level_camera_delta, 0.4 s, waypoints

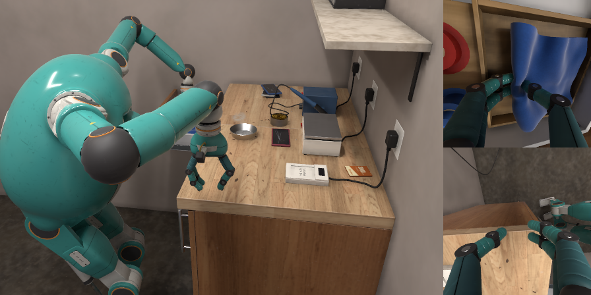R -34 530 792, 1 100 -1, -98 1 19, 35, tips 0 -26 145, 12 25 146, -12 26 146. L -169 718 1572, -4 97 -23, -16 -23 -96, 10, tips 0 14 145, 12 -12 146, -12 -12 145. Base. Camera 757, -1 47 88, 100 1 0

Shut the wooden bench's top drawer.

R500500500500500500499t500500500i500500500m500500500 L500500500500500500518t500509500i500490501m500490501
